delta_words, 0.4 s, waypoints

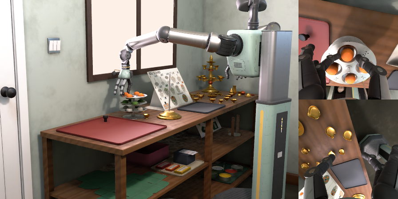R 643 331 2878, 1 100 0, 64 -1 -77, 69, tips 0 -44 145, 23 102 129, 0 43 146, -23 100 131. L -150 370 2391, 1 100 1, 51 -2 86, 37, tips 0 28 145, 23 -87 140, 0 -27 147, -23 -86 140. Base. Camera 532, 0 17 98, 100 0 0

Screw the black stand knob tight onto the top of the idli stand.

R right 0 tipaway 0 open 1t500500500i500500500m500500501r500503497 L right 1 up 15 away 1 ccw 2 open 9t500505500i500486491m500496500r500485490 B500500500
